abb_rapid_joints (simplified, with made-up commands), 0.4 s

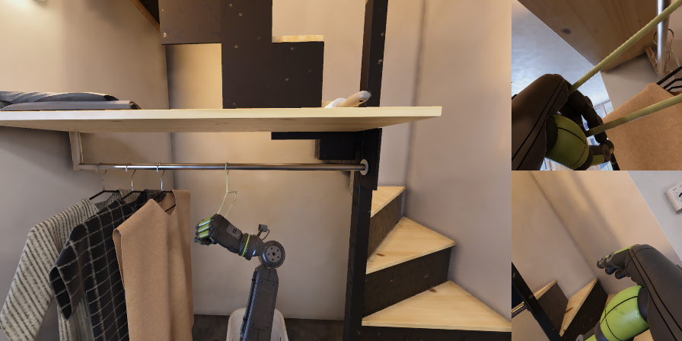R joints 95 87 -56 133 -123 30 -60, 416 -214 1393, 50 86 -8, 80 -43 42, 96, tips 15 -12 123, 21 106 124, 4 106 125, -13 107 122, -28 104 102. L joints 37 13 19 104 61 86 -134, 285 545 1225, -57 76 -30, 32 -12 -94, 0, tips 15 -26 124, 20 -33 108, 5 -35 71, -8 -27 73, -18 -29 72. Torso joints 436. Camera 85 68 1467, 67 73 -12, 74 -67 0
T_ROB_R: MoveAbsJ [95.2,87.1,-55.7,133.0,-122.9,30.4,-59.9], v10, fine, tool0;
T_ROB_R: g_MoveTo 96.0;
T_ROB_R: Set_thumb [14.9,-12.0,123.1];
T_ROB_R: Set_index [21.1,105.6,124.2];
T_ROB_R: Set_middle [3.9,106.3,125.3];
T_ROB_R: Set_ring [-12.6,106.7,121.6];
T_ROB_R: Set_little [-28.1,104.3,102.2];
T_ROB_L: MoveAbsJ [37.4,12.9,18.6,103.9,60.8,85.9,-134.5], v10, fine, tool0;
T_ROB_L: g_MoveTo 0.0;
T_ROB_L: Set_thumb [15.0,-26.2,124.2];
T_ROB_L: Set_index [20.0,-33.2,107.6];
T_ROB_L: Set_middle [5.5,-35.3,70.6];
T_ROB_L: Set_ring [-7.7,-26.7,72.9];
T_ROB_L: Set_little [-18.2,-28.7,71.6];
Set_torso [435.8];

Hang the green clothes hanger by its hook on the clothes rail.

T_ROB_R: MoveAbsJ [95.2,87.1,-55.7,132.9,-122.9,30.4,-59.9], v10, fine, tool0;
T_ROB_L: MoveAbsJ [37.0,12.8,18.5,104.1,61.0,85.7,-134.3], v10, fine, tool0;
T_ROB_L: g_MoveTo 22.8;
T_ROB_L: Set_thumb [11.7,-8.2,127.7];
T_ROB_L: Set_index [18.0,-56.7,121.7];
T_ROB_L: Set_middle [5.5,-40.9,88.0];
T_ROB_L: Set_ring [-11.0,-35.2,91.2];
T_ROB_L: Set_little [-20.7,-37.4,87.7];
